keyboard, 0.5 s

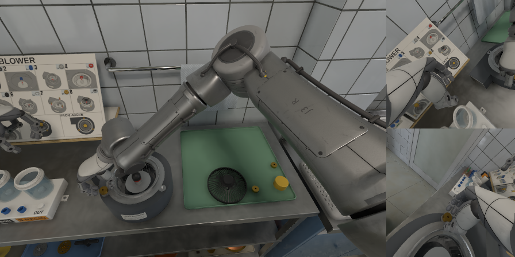R -290 543 293, 0 100 1, -97 0 -22, 30, tips 15 28 134, 26 73 135, 7 74 135, -11 44 69. L -475 385 351, 0 100 0, -25 0 -97, 40, tips 14 -22 134, 25 -79 135, 7 -79 135, -11 -43 71. Base. Camera 663, 0 69 73, 100 0 0

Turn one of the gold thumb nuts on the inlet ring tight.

R> d1 f1 s1 q26 x1 L> d1
